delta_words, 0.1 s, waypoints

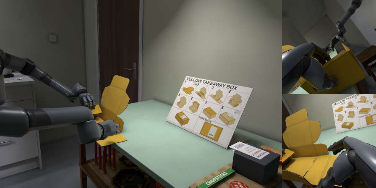R -167 387 915, -37 52 77, 86 -12 50, 96, tips 17 -10 123, 29 102 125, 6 103 124, -18 104 121. L -314 400 1238, 33 79 -52, -42 62 66, 43, tips 17 -19 123, 26 -78 125, 6 -79 124, -15 -76 121. Base. Camera 1261, 0 23 97, 100 -2 0

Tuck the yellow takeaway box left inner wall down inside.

R right 70 down 10 away 60 tipaway 2 cw 11 tipright 10 close 1t499500500i501502499m500501500r500501500 L right 2 down 7 tipleft 1 close 4t500498500i500503500m500501500r500502500 B500500500
